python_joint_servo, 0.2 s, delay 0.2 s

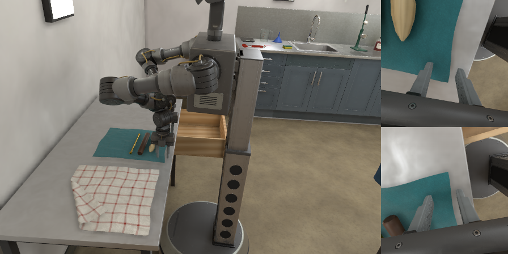R joints 75 10 -126 129 -68 -35 113, 271 -142 826, -1 0 -100, -100 -6 1, 39. L joints 77 -3 -129 127 -66 -33 130, 249 92 826, 0 0 -100, -100 -6 0, 40. Torso joints 815. Base. Camera 6 1239 1631, 9 -87 -48, -99 -13 5
right.servo_j([1.314, 0.181, -2.195, 2.256, -1.181, -0.607, 1.975])
right.gripper.move(0.039)
left.servo_j([1.341, -0.045, -2.253, 2.224, -1.144, -0.582, 2.276])
left.gripper.move(0.040)
torso.move(0.815)
base.move(0.000, 0.000, 0.000)

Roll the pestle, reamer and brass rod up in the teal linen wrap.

right.servo_j([1.279, 0.193, -2.201, 2.203, -1.160, -0.626, 1.913])
right.gripper.move(0.032)
left.servo_j([1.299, -0.018, -2.253, 2.171, -1.135, -0.597, 2.204])
left.gripper.move(0.032)
